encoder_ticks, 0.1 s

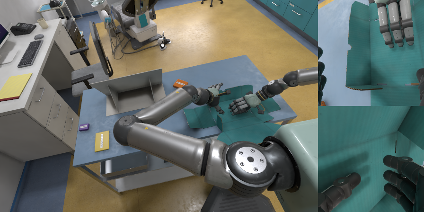R joints 83 41 -116 102 -20 12 59, 492 -6 33, 1 74 -68, -3 67 74, 31, tips 0 -24 143, 23 26 146, 0 25 147, -23 26 147. L joints 86 63 -99 126 -34 -10 132, 513 97 155, 39 -61 -69, -86 4 -52, 126, tips 0 76 145, 23 -74 147, 0 -74 147, -23 -74 147. Torso joints 781. Base. Camera -43 410 893, 62 1 -78, -14 -98 -13
2988,2509,731,3212,1822,2189,2715,31,0,-24,143,23,26,146,0,25,147,-23,26,147,3022,2760,926,3484,1661,1932,3545,126,0,76,145,23,-74,147,0,-74,147,-23,-74,147,781,0,0,2048

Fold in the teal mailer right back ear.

2970,2504,726,3196,1830,2195,2708,69,0,-61,146,23,26,146,0,25,147,-23,25,147,3034,2797,938,3473,1659,1991,3479,126,0,76,144,23,-74,147,0,-74,146,-23,-74,147,780,0,0,2048
